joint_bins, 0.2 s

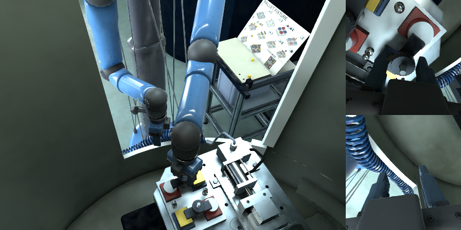R joints -10 -13 125 0 -113 -43, 338 -171 371, -1 0 -100, 79 -61 0, 52. L joints -40 57 39 0 -95 -28, 573 -197 469, 0 0 -100, -93 -37 0, 47. Torso joints 806. Base. Camera 898 -410 1252, -56 30 -78, 48 88 0

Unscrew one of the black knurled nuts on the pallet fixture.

128 128 128 128 128 128 140 128 127 131 129 126 44 127 128 128 128 128
